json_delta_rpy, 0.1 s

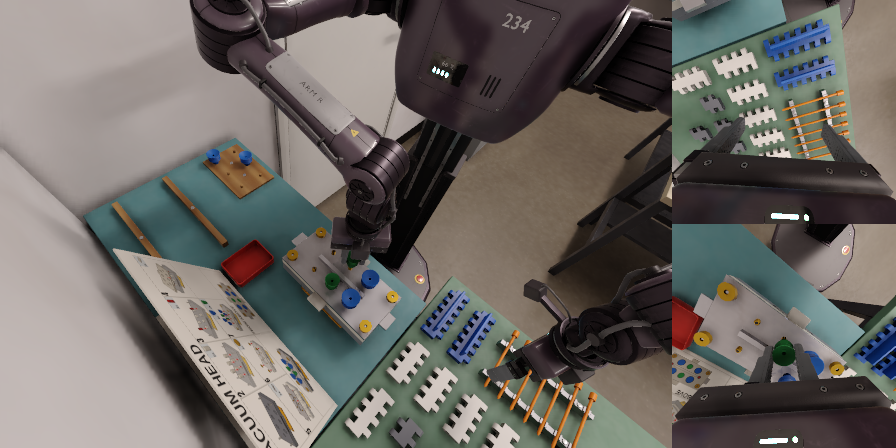R 377 -28 145, 0 0 -100, -49 87 0, 29. L 401 330 182, 0 0 -100, -82 57 0, 110. Base. Camera 690 57 740, -51 -23 -83, -53 84 9

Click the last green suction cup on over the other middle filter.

{"right": {"position": {"x": 0.0, "y": 0.4, "z": -1.5}, "grip": 0.00}}
